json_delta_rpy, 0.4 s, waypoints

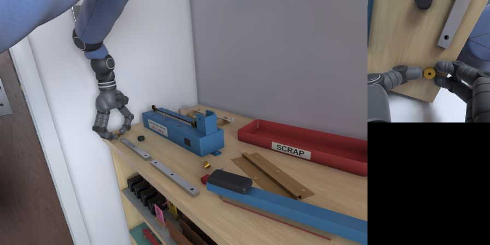R 565 251 3, 0 0 -100, -97 -26 0, 22, tips 0 -23 158, 15 21 160, -15 21 160. Camera 263 -570 339, 56 75 -35, 77 -62 -10

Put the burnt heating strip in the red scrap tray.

{"arm": {"position": {"x": 8.1, "y": -10.9, "z": 40.2}, "rotation": {"roll": 0.1, "pitch": 0.0, "yaw": -1.0}, "grip": 0.14, "thumb": {"thumb_x": 0.0, "thumb_y": 2.1, "thumb_z": 0.0}, "index": {"index_x": 0.0, "index_y": -1.9, "index_z": 0.0}, "middle": {"middle_x": 0.0, "middle_y": -1.9, "middle_z": 0.0}}}
